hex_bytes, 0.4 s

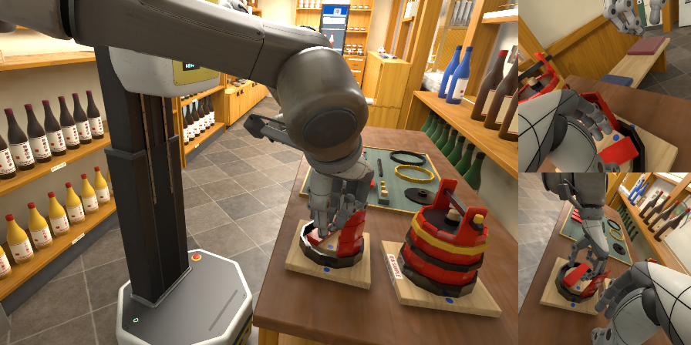R 118 266 388, 0 100 0, 64 0 77, 22, tips 15 32 134, 26 69 135, 6 70 136, -11 44 71. L 156 373 557, -15 98 -13, -70 -1 72, 39, tips 14 -23 134, 26 -78 135, 7 -79 135, -11 -43 72. Base. Camera 1267, 2 43 90, 100 -4 0

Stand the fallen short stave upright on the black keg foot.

7FF7FA802800800800CAB8008008008008008008008008008008008007D27E08CD80F7EA7E3A09800800800800800800800800800800800800800800800
